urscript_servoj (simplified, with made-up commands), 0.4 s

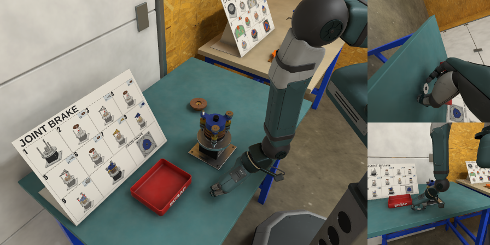R joints -93 73 113 -51 -42, 44 484 15, 39 29 -87, -58 81 1, 24, tips 15 20 124, 15 73 126, 7 44 70. Torso joints 811. Base. Camera -464 643 790, 73 -7 -69, -10 -100 0
servoj([-1.6279, 1.2679, 1.9652, -0.8981, -0.7373])
rq_move(192)
set_thumb([0.015, 0.020, 0.124])
set_index([0.015, 0.073, 0.126])
set_middle([0.007, 0.044, 0.070])
set_torso([0.811])
set_base([0.000, 0.000, 0.0000])

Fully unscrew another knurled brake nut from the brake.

servoj([-1.6278, 1.2609, 1.9707, -0.8966, -0.7374])
rq_move(193)
set_middle([0.007, 0.044, 0.073])
set_base([0.000, 0.000, -0.0004])
